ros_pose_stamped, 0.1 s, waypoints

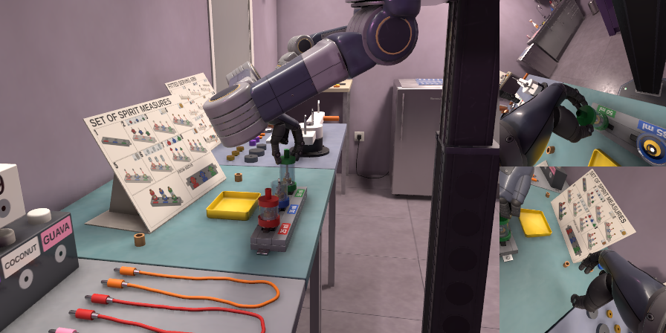R 393 -268 183, 0 0 -100, 82 57 0, 53, tips 15 13 124, 24 80 125, 6 81 125, -10 40 66, -22 39 59. L 300 -34 125, 0 0 -100, 64 77 0, 36, tips 15 -20 125, 24 -71 125, 6 -71 125, -10 -43 56, -22 -42 51. Base. Camera 98 1115 447, 24 -93 -28, -97 -24 -4
right_pose: {position: {x: 0.3927, y: -0.2680, z: 0.1829}, orientation: {x: -0.464, y: -0.886, z: -0.001, w: 0.000}}
right_gripper: {position: 0.0527}
right_thumb: {thumb_x: 0.0147, thumb_y: 0.0129, thumb_z: 0.1240}
right_index: {index_x: 0.0241, index_y: 0.0804, index_z: 0.1253}
right_middle: {middle_x: 0.0061, middle_y: 0.0809, middle_z: 0.1253}
right_ring: {ring_x: -0.0099, ring_y: 0.0402, ring_z: 0.0661}
right_little: {little_x: -0.0216, little_y: 0.0393, little_z: 0.0593}
left_pose: {position: {x: 0.3003, y: -0.0339, z: 0.1250}, orientation: {x: -0.338, y: -0.941, z: 0.000, w: 0.002}}
left_gripper: {position: 0.0362}
left_thumb: {thumb_x: 0.0150, thumb_y: -0.0201, thumb_z: 0.1245}
left_index: {index_x: 0.0236, index_y: -0.0713, index_z: 0.1254}
left_middle: {middle_x: 0.0061, middle_y: -0.0713, middle_z: 0.1254}
left_ring: {ring_x: -0.0098, ring_y: -0.0429, ring_z: 0.0562}
left_little: {little_x: -0.0217, little_y: -0.0422, little_z: 0.0510}
base: {forward: 0.0000, left: 0.0000, turn_left: 0.000}

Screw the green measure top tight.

right_pose: {position: {x: 0.3922, y: -0.2672, z: 0.1826}, orientation: {x: -0.464, y: -0.886, z: -0.001, w: 0.000}}
right_gripper: {position: 0.0539}
right_thumb: {thumb_x: 0.0145, thumb_y: 0.0122, thumb_z: 0.1241}
right_index: {index_x: 0.0242, index_y: 0.0809, index_z: 0.1253}
right_middle: {middle_x: 0.0070, middle_y: 0.0808, middle_z: 0.1253}
right_ring: {ring_x: -0.0099, ring_y: 0.0402, ring_z: 0.0663}
right_little: {little_x: -0.0210, little_y: 0.0389, little_z: 0.0593}
left_pose: {position: {x: 0.3010, y: -0.0331, z: 0.1244}, orientation: {x: -0.524, y: -0.852, z: -0.002, w: 0.000}}
left_gripper: {position: 0.0214}
left_thumb: {thumb_x: 0.0140, thumb_y: -0.0311, thumb_z: 0.1225}
left_index: {index_x: 0.0226, index_y: -0.0654, index_z: 0.1244}
left_middle: {middle_x: 0.0061, middle_y: -0.0663, middle_z: 0.1244}
left_ring: {ring_x: -0.0099, ring_y: -0.0431, ring_z: 0.0561}
left_little: {little_x: -0.0207, little_y: -0.0404, little_z: 0.0523}
base: {forward: -0.0001, left: 0.0000, turn_left: 0.000}
